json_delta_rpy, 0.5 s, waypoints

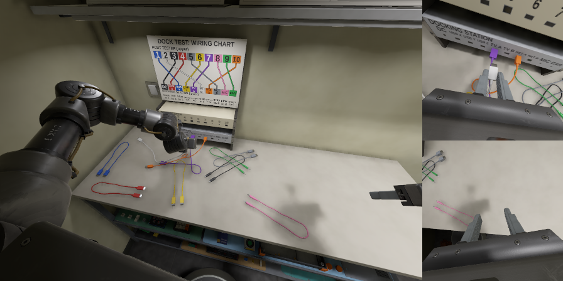R 474 -400 244, 41 14 -90, 34 -94 1, 50. L 630 293 116, 71 11 -69, 15 -99 0, 19. Base. Camera 129 23 655, 70 21 -69, 29 -96 0

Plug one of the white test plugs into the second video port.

{"right": {"position": {"x": 0.0, "y": 0.4, "z": 0.1}}, "left": {"position": {"x": 42.2, "y": -24.0, "z": -23.7}, "rotation": {"roll": -0.1, "pitch": 0.1, "yaw": -3.3}, "grip": 0.00}}
